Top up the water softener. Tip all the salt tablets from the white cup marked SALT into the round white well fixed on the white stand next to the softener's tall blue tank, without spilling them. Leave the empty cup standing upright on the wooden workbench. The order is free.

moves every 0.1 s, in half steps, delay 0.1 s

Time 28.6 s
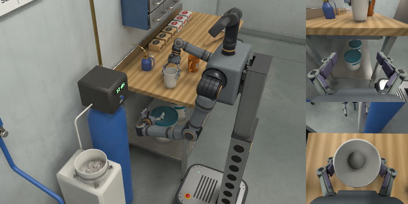C539 R523793674474581448410500544090e611766672 L496823617535521591594500465106e545782532

R503506497
R503502497
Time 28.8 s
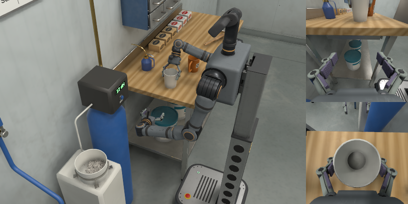C539 R523795674475582449410500544090e611766672 L496823617535521591594500465106e545782532

L502498499
hold
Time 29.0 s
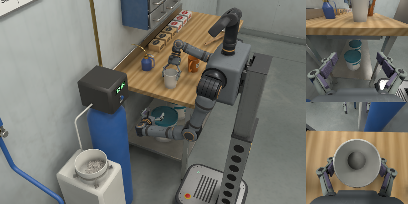C539 R523795674475582449410500544090e611766672 L496823617535521591594500465106e545782532

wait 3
L499498496
hold
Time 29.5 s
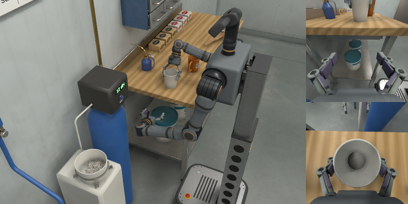C539 R523795674475582449410500544090e611766672 L496823617535521591594500465106e545782532

L499500496
hold
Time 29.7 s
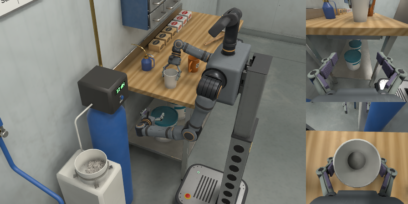C539 R523795674475582449410500544090e611766672 L496823617535521591594500465106e545782532

hold
hold
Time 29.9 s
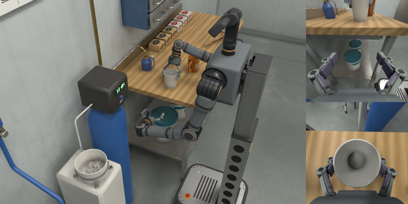C539 R523795674475582449410500544090e611766672 L496823617535521591594500465106e545782532

R503500497499500498515
hold
hold
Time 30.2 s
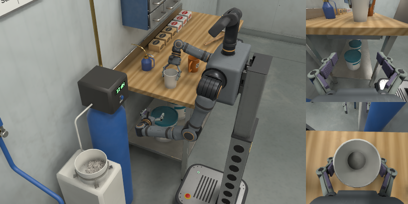C539 R523795674475582449410500544091e611766672 L496823617535521591594500465106e545782532

hold
hold
